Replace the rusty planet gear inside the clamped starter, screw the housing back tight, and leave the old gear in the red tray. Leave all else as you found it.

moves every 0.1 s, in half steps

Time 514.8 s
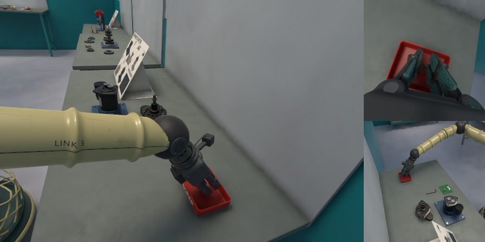C533 R528604339552582524541500409021e396523270

R499510501
R500510500
R499510499
R499512499
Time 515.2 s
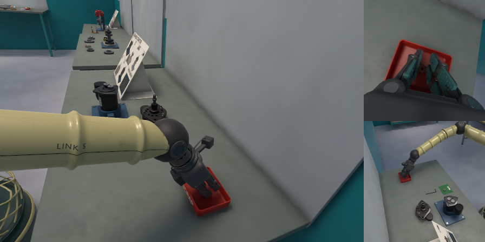C533 R528606339552582524541500409021e396524271

R500498500
hold
hold
hold
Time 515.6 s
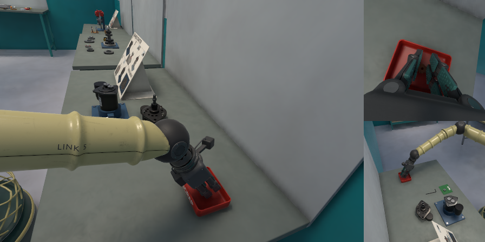C533 R528606339552582524541500409021e396524271

hold
hold
R496498502500500500515
R497498500500500500513
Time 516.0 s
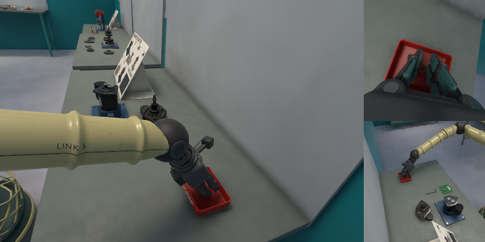C533 R528606339552582524541500409027e396523271

hold
hold
hold
hold
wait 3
